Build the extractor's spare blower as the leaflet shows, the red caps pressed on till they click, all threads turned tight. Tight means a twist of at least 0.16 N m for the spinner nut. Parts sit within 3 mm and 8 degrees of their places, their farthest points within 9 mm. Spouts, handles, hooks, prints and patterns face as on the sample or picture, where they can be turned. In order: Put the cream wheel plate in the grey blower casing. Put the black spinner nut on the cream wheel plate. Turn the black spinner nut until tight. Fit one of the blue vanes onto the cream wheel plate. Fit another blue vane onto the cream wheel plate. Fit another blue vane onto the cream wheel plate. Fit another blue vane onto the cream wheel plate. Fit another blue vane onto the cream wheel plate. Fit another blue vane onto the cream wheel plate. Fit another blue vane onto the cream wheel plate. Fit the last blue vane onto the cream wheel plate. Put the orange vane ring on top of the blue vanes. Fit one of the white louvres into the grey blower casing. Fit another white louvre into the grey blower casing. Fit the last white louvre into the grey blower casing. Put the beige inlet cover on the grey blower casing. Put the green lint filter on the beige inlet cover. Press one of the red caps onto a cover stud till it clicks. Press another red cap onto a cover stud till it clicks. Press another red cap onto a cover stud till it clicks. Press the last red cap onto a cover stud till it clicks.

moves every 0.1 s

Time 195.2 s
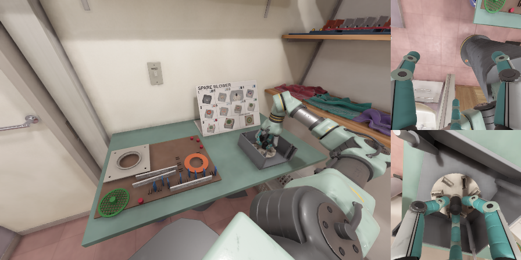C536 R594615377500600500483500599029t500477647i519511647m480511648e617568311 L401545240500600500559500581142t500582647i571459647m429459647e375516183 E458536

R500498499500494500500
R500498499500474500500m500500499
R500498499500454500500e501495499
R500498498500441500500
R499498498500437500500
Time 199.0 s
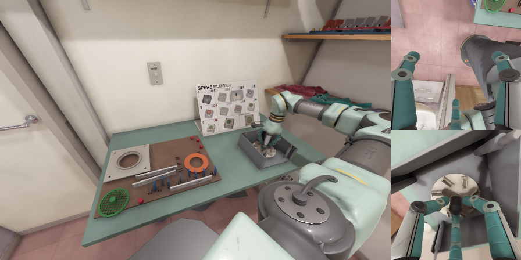C536 R594615377501600500557500582029t500477647i520511647m480511646e618548311 L401544240500600500559500581142t500582647i571459647m429459647e375516183 E458536

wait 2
Rt500505500i495497500m504498500
hold
Rt500505500i495497500m504498500
Rt500505500i494497500m501500500
Rt500503498i495497497m504498498
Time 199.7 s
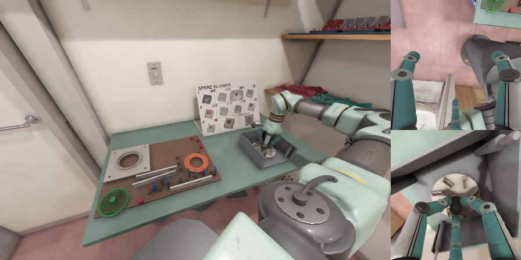C536 R594615377501600500557500582022t500482647i516509648m482510647e618548311 L401544240500600500559500581142t500582647i571459647m429459647e375516183 E458536

Rt500507496i489494494m510494495
Rt500508496i488493493m512493494
Ri489494494
R500498498500506500500e500505501
R500498498500526500500m510494495
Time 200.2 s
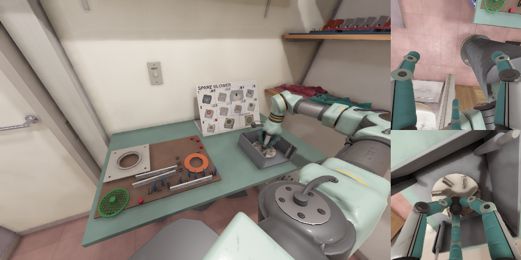C536 R594615377501600500558500581020t500483646i515508647m483510646e618548311 L401544240500600499559500581142t500582647i571459647m429459647e375516183 E458536

R500498498500546500500i488495494
R500498499500559500500
R500498498501562500500m510493495e500509502
R500498498501563500500t500509496i486493493m512492494
R500498498501563500500t500510495i485493492m513491493
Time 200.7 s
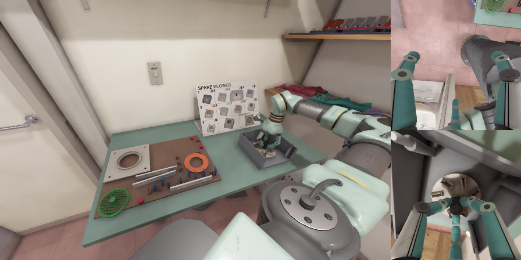C536 R594615377501600500600499502020t500483646i516508647m484510646e618551311 L401544240500600499559500581142t500582647i571459647m429459647e375516182 E458536

R500498498500563501500t500511495i484492491m514491493
R499498498500563501500e500506501
R499498497500563500500
R499498497500563500500e500509501
R499498497500563500500
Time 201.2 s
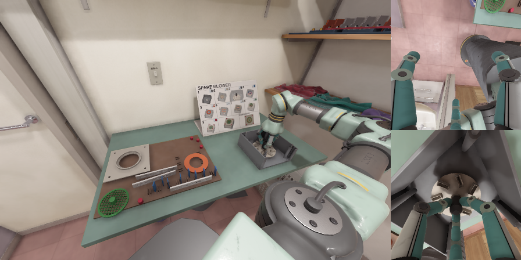C536 R594615377500600499558500418019t500483646i516508647m484510646e618553311 L401544240500600500559500581142t500582647i571459647m429459647e375516182 E458536

R499498497500563500500
R499498497500564500500e500508501 Le499499502
R498498498500564500500
R498498498500563500500
R498499498500563500500i483494491m513491493e499508500
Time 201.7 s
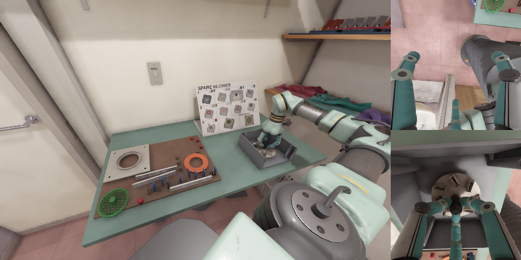C536 R594615377500600500473499404019t500483646i516507647m484509646e618557311 L401545240500600499559500581142t500582647i571459647m429459647e374516182 E458536

R498499498501563500500
R498498498501563500500
R498498498500563501500e499511500
R498498499500563501500
R498499499500563501500
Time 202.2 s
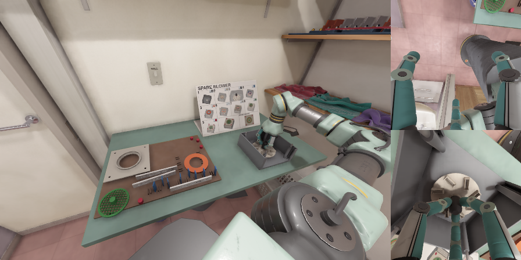C536 R594615377499600500405499469019t500482646i515508646m484509646e618561310 L401545240500600500559500581142t500582647i571459647m429459647e374516183 E458536

R498499499500563500500
R498498499500563500500e498509502
R499498499500563500500
R499498499501563500500e497513503
R499499499501563500500
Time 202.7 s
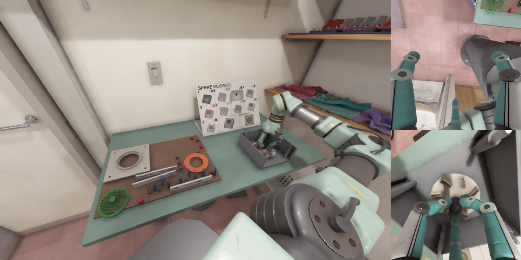C536 R594615377500600500428500569019t500483646i515508646m483509646e617565311 L401544240500600500559500581142t500582647i571459647m429459647e375516183 E458536

R499499499501563500500
R499498499500556501500
R500498499500537501500
hold
hold
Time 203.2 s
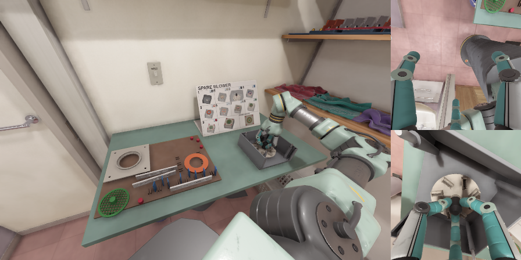C536 R594615377500600500482500598019t500483646i514508646m483509646e617568311 L401545240500600500559500581142t500582647i571459647m429459647e375516183 E458536

Rt500512494i485493492m515493492
hold
Rt500508496i490495495m510495495
Rt500502499i498499499m502498499
Rt500499500i501500500m499500500
Rt500497500i502501500m498501500
Rt500496500i503502500m497502500
hold
Ri503502500
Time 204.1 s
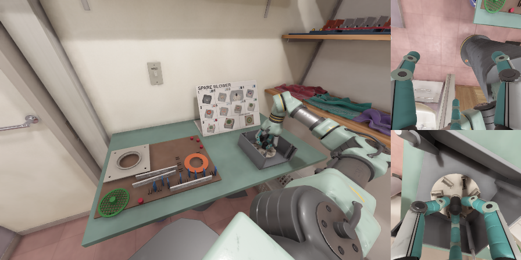C536 R594615377500600500481500598028t500478646i518511647m479511646e617568311 L401544240500600500559500581142t500582647i571459647m429459647e375516183 E458536

Rt500499500m500501500
R499499498500494500500t500499500
R500499498500474500500e500499500
R500498499500454500500
R500498499500441500500
R500498499500438499500e501489501
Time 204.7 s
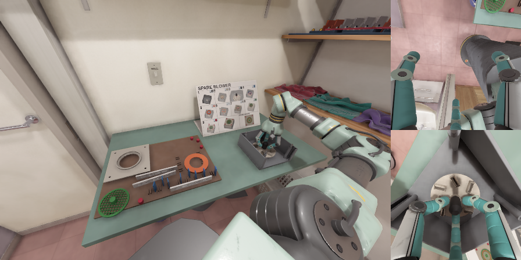C536 R594616377500600500440500580030t500477646i520511647m480512646e617566311 L401545240500600500559500581142t500582647i571459647m429459647e375516183 E458536

R500499499500437500500
R499498499500437500500
R500498499500437500500e501493499
R500498498500436500500
R500498498500436500500
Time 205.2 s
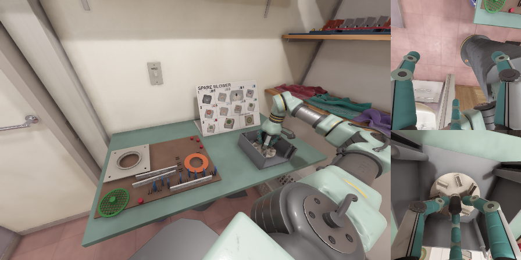C536 R594615377499600500400499495030t500477646i520511647m480512646e618562311 L401544240500600500559500581142t500582647i571459647m429459647e375516183 E458536

R500498499500437500500
R500498499501437500500e500492501
R500498499500437500500
R500498498500437500500e500495500
R500499499500437500500
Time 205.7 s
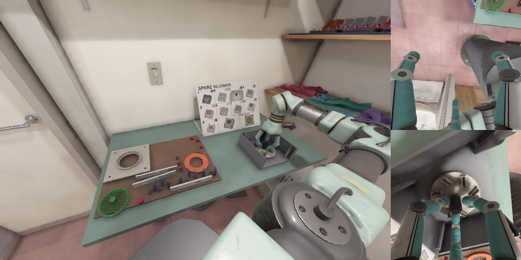C536 R594615377499600500449499414030t500477646i520511647m480512646e618558311 L401544240500600500559500581142t500582647i571459647m429459647e375516183 E458536

R500499499500437500500
R500498499500437500500e499493502
R500498498500436500500
R500498498500436500500
R500498498500437500500e500494500
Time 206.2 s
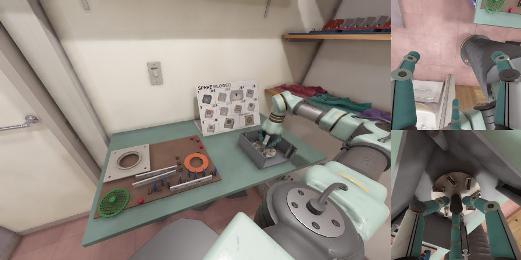C536 R594615377500600499544499410030t500477646i520511647m480512646e618554311 L401544240500600500559500581142t500582647i571459647m429459647e375516183 E458536

R500498499500437500500
R500498499500437500500
R500499499500437500500e499496502
R499499499500437500500
R500498499500437500500
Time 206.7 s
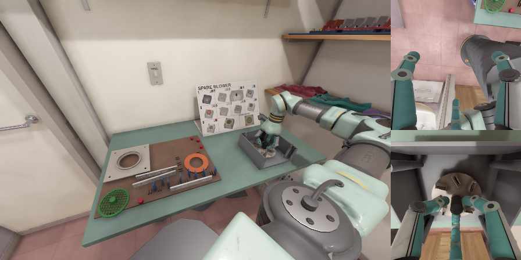C536 R594616377500600499599500486030t500477646i520511647m480512646e618552311 L401545240500600499559500581142t500582647i571459647m429459647e375516183 E458536

R500498499500436500500
R500498498500436500500e500495499
R500498498500437500500
R500498498500444500500
R500498499500463500500
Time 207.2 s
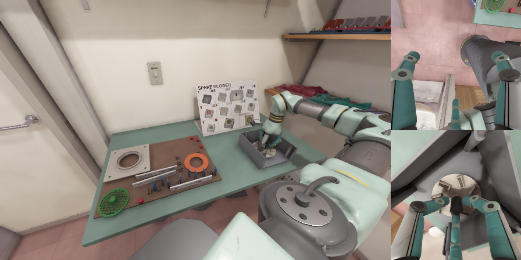C536 R594615377501600500567500574030t500477646i520511647m480512646e618549311 L401544240500600500559500581142t500582647i571459647m429459647e375516183 E458536

hold
hold
hold
R500499499500500500500t500501500i498499500m501500500
Rt500505500i496498500m504498500
hold
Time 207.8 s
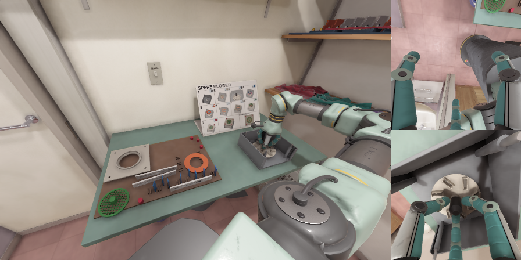C536 R594615377501600500555500583026t500480646i518510647m481511647e618548311 L401544240500600500559500581142t500582647i571459647m429459647e375516183 E458536

Rt500505500i495497500m504498500
R500498498t500505500i495497500m500500499
Rt500501500i499499500m501499500
Rt500504498i494496497m507496497
Rt500508496i489494494m512493495
Rt500508496i489493493m512493494
R500498499500516500500i489494494
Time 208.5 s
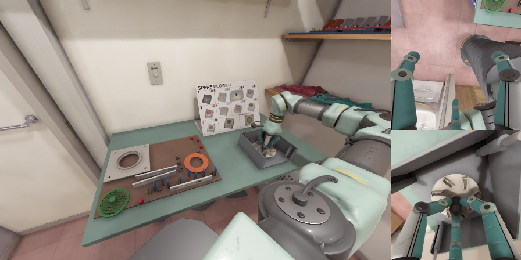C536 R594615377501600500556500583020t500483646i515509647m483510646e618548311 L401544240500600499559500581142t500582647i571459647m429459647e375516183 E458536

R500498499500537500500e500506501
R500498498500554500500m510494495
R500498498501561500500
R500498498500563500500m510493495e500507501
R500498498500564500500t500509496i487494493m511492494
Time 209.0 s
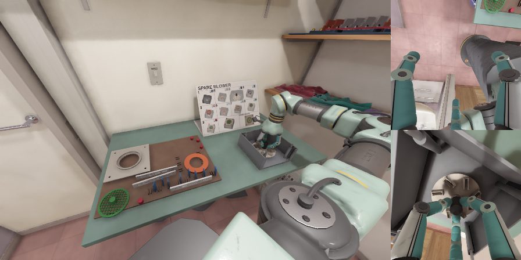C536 R594616377500600500597500523020t500483646i516508647m484510646e618551311 L401545240500600499559500581142t500582647i571459647m429459647e375516183 E458536

R500498498500564500500t500510495i485493492m512491493
R499498498501563500500t500511495i483493491m513490493e501507499
R499498498501563500500
R499498497500563500500
R499498497500563501500e500508501
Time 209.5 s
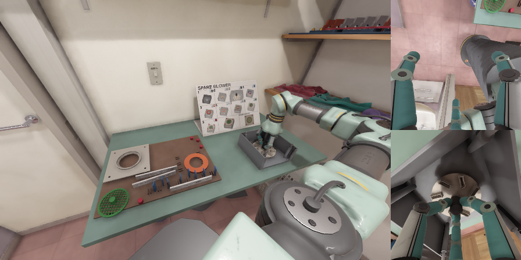C536 R594616377500600499566500425019t500483646i516508646m485510646e618553311 L401544240500600500559500581142t500582647i571459647m429459647e374516182 E458536

R499498497500564501500
R499498498500564500500
R499498498500563500500e499508501 Le499499502
R498498498500563500500
R498498498500563500500
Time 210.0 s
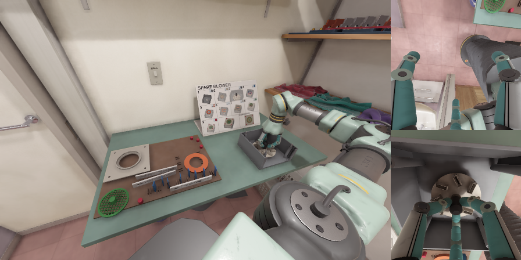C536 R594616377499600500474500404019t500483646i516508646m484510646e618557310 L401544240500600499559500581142t500582647i571459647m429459647e374516183 E458536

R498498498500563500500e499508500
R498498498500563500500
R498498498500563500500
R498498498500563500500i483495491m512491493e499509500
R498498498501563501500
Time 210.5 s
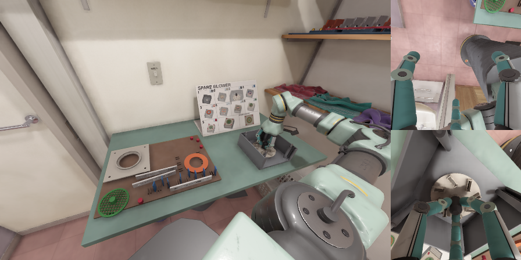C536 R594616377500600500405500468019t500482646i515508646m484509646e618560311 L401544240500600500559500581142t500582647i571459647m429459647e374516183 E458536

R498498499501563501500
R499498499500564500500e498509502
R499498499500564500500
R499498499500563500500e497512503
R499498499501563500500
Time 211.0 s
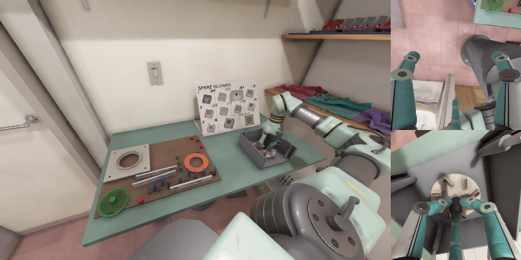C536 R594616377500600500421500562019t500483646i515508646m483509646e618564311 L401544240500600500559500581142t500582647i571459647m429459647e375516183 E458536

R499498500501563501500
R499498499500563501500e497509503
R500498499500548501500
R500498499500526500500t500512494i485494492
Rt500509496i488495495m511493495
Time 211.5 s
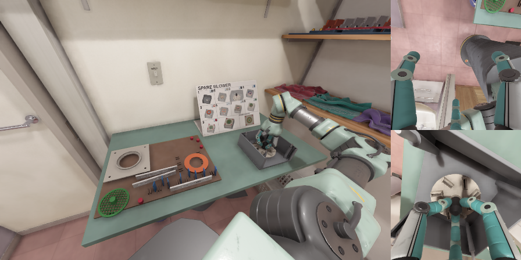C536 R594616377500600500481500598019t500483646i514509646m483509646e617568311 L401544240500600500559500581142t500582647i571459647m429459647e375516183 E458536

Rt500508496i490496495m509494496
hold
Rt500507497i490496495m509495496
Rt500503498i496498498m504498498
Rt500499500i501500500m499500500
Rt500498500i501501500m499501500
Rt500498500i502502500m498501500
Rt500498500i502502500m498502500
Rt500498500m498501500
Ri502501500m499501500
Rt500498500i502501500
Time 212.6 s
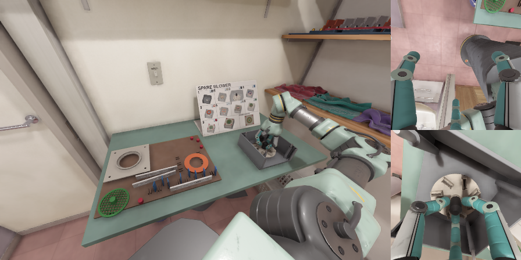C536 R594616377500600500481500598028t500478646i518511647m480511647e617568311 L401544240500600500559500581142t500582647i571459647m429459647e375516183 E458536

R500498499500485500500
R500498499500464500500e500496501
R500498499500446500500
R500498498500439500500
R500499498500437500500
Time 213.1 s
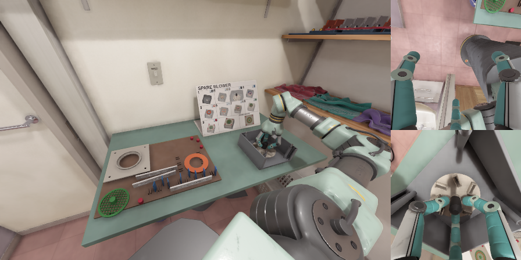C536 R594616377500600500440500580030t500477646i520512647m480511647e617566311 L401545240500600500559500581142t500582647i571459647m429459647e375516183 E458536

R499499499500436500500e501490500
R499498499500436500500
R500498499500437500500e500493501
R500498499500437500500
R500498499500437500500
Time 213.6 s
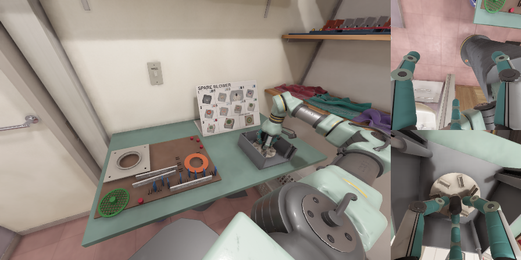C536 R594616377499600500401499485030t500477646i520512647m480511647e618562311 L401545240500600500559500581142t500582647i571459647m429459647e375516183 E458536

R500498499501437500500e500492501
R500498498500437500500
R500498498500437500500
R500499498500436500500e499494502
R500499499500436500500
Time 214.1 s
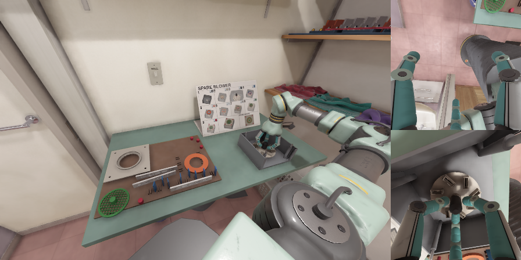C536 R594616377499600499458499409030t500477646i520512647m480511647e618557311 L401545240500600500559500581142t500582647i571459647m429459647e374516183 E458536

R500498499501437500500
R500498499500437500500e499493502
R500498498500437500500
R500498499500437500500
R500498499500437500500e499495502
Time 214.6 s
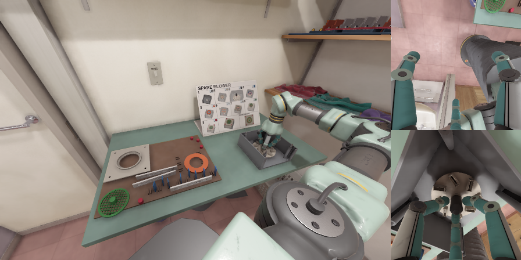C536 R594616377499600499552500415030t500477646i520512647m480511647e618554311 L401545240500600500559500581142t500582647i571459647m429459647e375516183 E458536

R500498499500437500500
R499498499500436500500
R500499498500436500500
R500499498500437500500e499494501
R500498498500437500500
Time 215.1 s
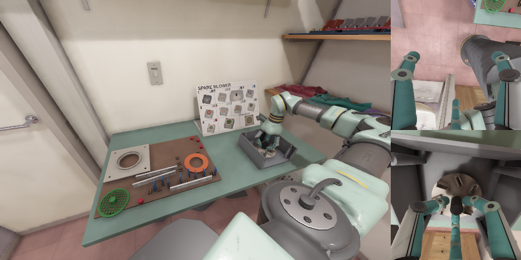C536 R594616377500600499600500497030t500477646i520512647m480511647e618551311 L401545240500600500559500581142t500582647i571459647m429459647e375516183 E458536

R500498499500437500500e499496501
R500498499500437500500
R500498499500437500500e499498502
R500498499500452500500
R500498498500474500500
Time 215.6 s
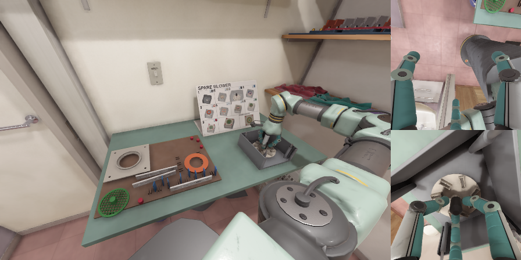C536 R594616377501600500567500575030t500477646i520512647m480511647e618549311 L401544240500600500559500581142t500582647i571459647m429459647e375516183 E458536

R500499498500491500500
hold
hold
Rt500501500i499499500m502500500
Rt500504500i496497500m504498500
Rm504498500
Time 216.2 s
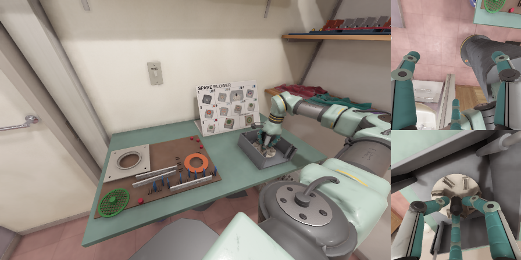C536 R594616377501600500555500583029t500477646i519512647m480511647e618549311 L401545240500600500559500581142t500582647i571459647m429459647e375516183 E458536

Rt500504500i496497500m504498500
Rt500504500i498499500m501500500
Rt500504501i500500499
Rt500501500i497498499m503498499
Rt500505498i491495496m510494496
Rt500509495i485491493m515491493
Rt500511494i484491491m517491491
R500498499500501500500
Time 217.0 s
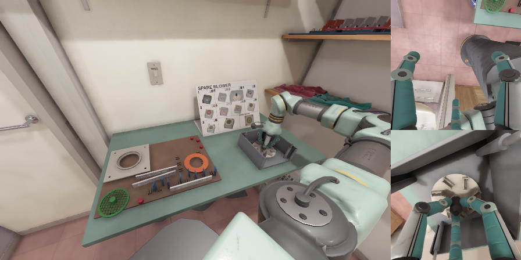C536 R594616377501600500555500583019t500483646i515508646m484509647e618549311 L401545240500600500559500581142t500582647i571459647m429459647e374516183 E458536

R500498499500516500500
R500498499501537500500i485492492
R499498499501554500500
R500498498501561500500e500508502
R500498498500563501500
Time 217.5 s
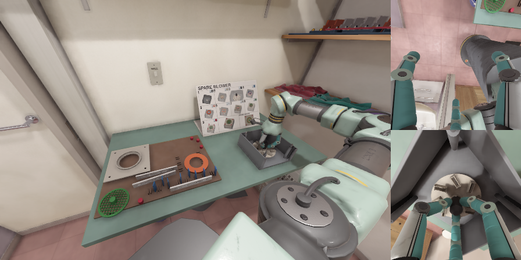C536 R594616377501600500591500542019t500483646i516508646m484509647e618550311 L401545240500600500559500581142t500582647i571459647m429459647e374516183 E458536

R500498498500564501500
R500498498500564500500
R499498498500564500500i484494492m515491492e500507501
R499498498500563500500
R499498498500563500500
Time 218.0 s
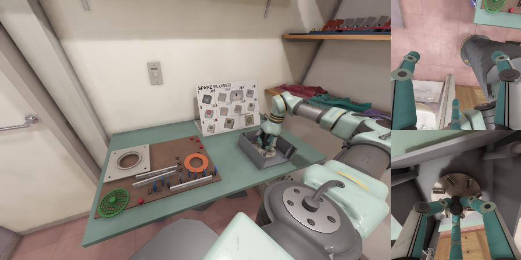C536 R594616377500600499585500447019t500483646i516508646m485510646e618553311 L401545240500600500559500581142t500582647i571459647m429459647e374516183 E458536

R500498498500563500500e500507501
R499498498500564500500
R499498498501564500500
R499498498500564500500e500508500 Le499500502
R499498498500563500500
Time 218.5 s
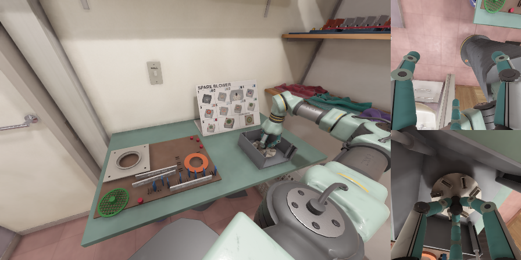C536 R594616377500600500512500401019t500483646i516508646m484509646e618555311 L401544240500600500559500581142t500582647i571459647m429459647e375516183 E458536

R499498498500563501500
R499498498500563500500e499509500
R499498498500563500500
R498498498500564500500
R499498498501564500500i483496492m514491492e499509501
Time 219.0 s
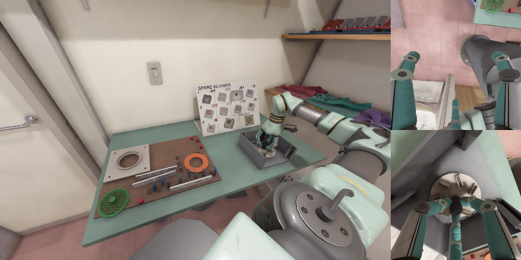C536 R594616377499600500418499443019t500483646i517507646m485510646e618559310 L401544240500600500559500581142t500582647i571459647m429459647e374516183 E458536

R499498498501564500500
R499498498500563500500t500512494i481498492m512489492
R500498499500498500500e499500502
Ri481501492m510485492
Ri481502493m509483493
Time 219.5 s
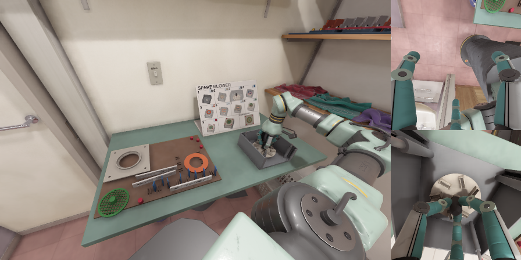C536 R594616377500600500401500485019t500483646i515506646m485511646e618561310 L401544240500600500559500581142t500582647i571459647m429459647e374516183 E458536

Ri483500493m512485492
hold
Ri485497493m516486490
Rt500521488i475490484m526480481
Rt500529481i466484473m535475469
R499499499501502500500i466484473
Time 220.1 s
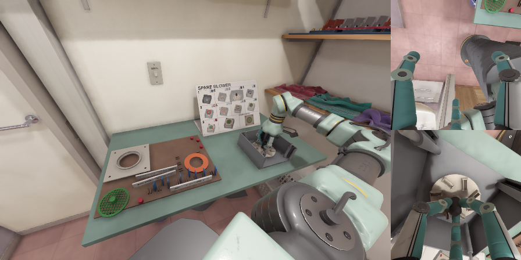C536 R594616377500600500403500477018t500483645i513508645m483510646e618561310 L401544240500600500559500581142t500582647i571459647m429459647e374516183 E458536

R499500499501506500500m536475468
R500501499500509500500
R500502499500511500500
R500503499500512500500
R500502499500512499500
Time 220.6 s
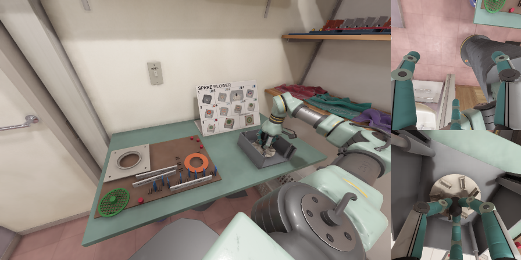C536 R594616377499600501401499490017t500484645i513507645m485511646e618562311 L401544240500600500559500581142t500582647i571459647m429459647e375516183 E458536

R500502499499510499500i465487474m533474470
R501502499499507500500
R501502499500505500500
R501502498500505500500i464488473m532472469
R501502498500505500500
